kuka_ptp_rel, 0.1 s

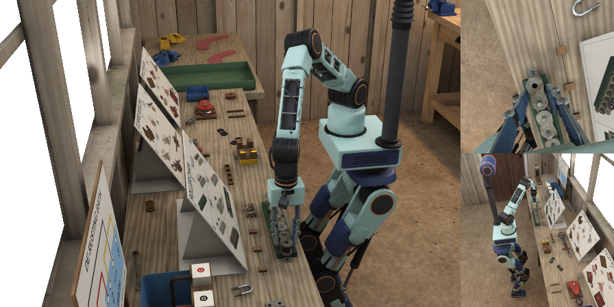R joints -39 46 24 89 -22 50 -18, 338 460 57, 0 0 -100, 100 0 0, 42. Torso joints 377. Base. Camera 598 1734 1007, -8 -88 -46, -99 10 -3

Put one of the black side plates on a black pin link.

PTP_REL {A1 0.18, A2 -0.72, A3 0.25, A4 0.10, A5 0.26, A6 0.59, A7 -0.14}
